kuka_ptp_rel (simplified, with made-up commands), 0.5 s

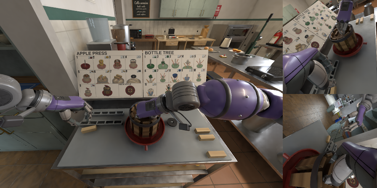R joints 92 61 -81 136 59 -52 -7, 408 -94 163, 44 -8 -90, 18 98 0, 20, tips 15 22 124, 15 70 125, 7 45 63, -10 43 55. L joints 119 70 -102 123 95 -50 -3, 417 167 198, 0 0 -100, -57 82 0, 22, tips 15 -28 125, 24 -65 125, 7 -66 125, -10 -40 66. Torso joints 492. Base. Head -12 38. Camera 137 -18 517, 77 -16 -61, -21 -98 0

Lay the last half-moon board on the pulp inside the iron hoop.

R: PTP_REL {A1 -0.25, A2 -0.04, A3 -0.12, A4 -0.12, A5 -0.32, A6 0.17, A7 -0.01}
R: GRIP(4.4)
L: GRIP(22.4)
